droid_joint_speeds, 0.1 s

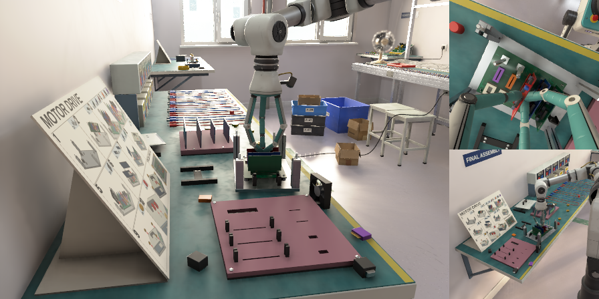R joints 65 76 -80 102 -100 77 134, 438 -383 67, 2 1 -100, 28 96 1, 0, tips 0 -10 198, 4 3 197, -3 3 198. Torso joints 421. Base. Camera 762 423 361, -25 -91 -32, -96 27 -1

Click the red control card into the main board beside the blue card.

[-0.08, -0.03, -0.03, -0.06, -0.03, -0.10, -0.02, 0.69, 0.000, 0.000, 0.000, 0.000, 0.000, 0.000, 0.000, 0.000, 0.000, -0.001, 0.000, 0.000, 0.00]
